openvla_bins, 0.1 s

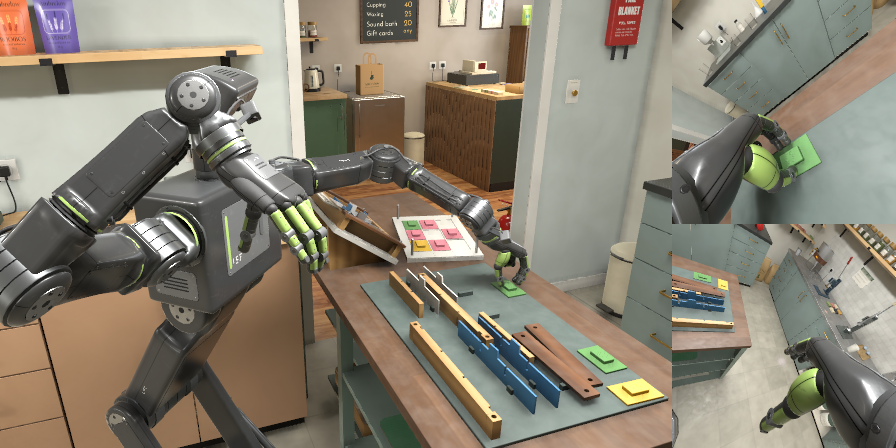R -74 37 713, 3 93 37, 91 13 -39, 96, tips 15 -12 123, 21 106 124, 4 106 125, -13 107 122, -28 104 102. L 455 149 1387, 3 93 36, -95 13 -27, 32, tips 15 -24 124, 24 -71 125, 6 -71 125, -10 -40 65, -22 -39 59. Base. Camera 687, -3 -93 -36

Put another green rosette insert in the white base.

128 128 128 128 128 128 255 128 128 128 128 128 128 128 128 128 128 128 128 128 128 128 128 128 128 128 128 128 94 128 128 128 128 128 128 128 128 128 128 128 128 128 128 128 128 128 128
